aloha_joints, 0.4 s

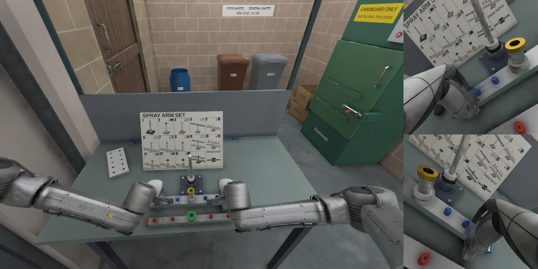R joints 45 45 -83 119 11 -78 95, 548 -119 9, 1 0 -100, 100 0 1, 21, tips 15 23 122, 18 74 124, 7 47 69, -11 45 61. L joints 66 51 -108 121 13 -68 114, 551 146 20, 0 0 -100, -100 1 0, 21, tips 14 -23 134, 16 -74 135, 7 -47 69, -11 -46 61. Torso joints 781. Base. Head -4 37. Camera 143 -5 675, 80 -5 -60, -6 -100 0
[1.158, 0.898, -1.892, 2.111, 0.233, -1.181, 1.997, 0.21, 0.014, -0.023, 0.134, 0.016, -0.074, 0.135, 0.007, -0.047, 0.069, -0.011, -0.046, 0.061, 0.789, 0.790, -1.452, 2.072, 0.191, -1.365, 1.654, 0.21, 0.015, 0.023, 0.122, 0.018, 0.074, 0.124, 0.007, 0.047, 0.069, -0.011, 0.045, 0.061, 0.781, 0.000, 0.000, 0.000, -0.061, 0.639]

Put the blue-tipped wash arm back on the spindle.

[1.163, 0.904, -1.889, 2.121, 0.240, -1.185, 1.994, 0.07, 0.014, -0.040, 0.130, 0.019, -0.057, 0.131, 0.007, -0.048, 0.068, -0.011, -0.047, 0.060, 0.791, 0.793, -1.450, 2.082, 0.196, -1.373, 1.653, 0.06, 0.016, 0.035, 0.120, 0.019, 0.062, 0.120, 0.007, 0.048, 0.068, -0.011, 0.047, 0.060, 0.781, 0.000, 0.000, 0.000, -0.062, 0.639]
